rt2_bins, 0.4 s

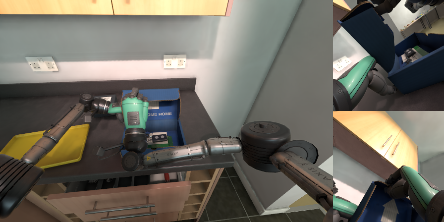R 541 63 221, 100 -2 -8, 8 -1 100, 0, tips 14 39 124, 23 51 126, 3 52 124, -10 43 56, -22 42 51. L 598 77 48, 0 -50 -87, -7 86 -50, 59, tips 15 -9 124, 24 -83 125, 6 -84 125, -10 -40 66, -22 -39 59. Base. Head -6 33. Camera 118 -9 463, 80 -9 -60, -10 -99 1

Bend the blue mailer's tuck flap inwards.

0 128 128 126 128 128 128 255 125 113 138 130 137 134 127 134 132 128 128 128 128 128 128 127 128 128 128 128 128 98 128 128 128 128 128 128 128 128 128 128 128 128 128 128 128 128 128 128 128 128
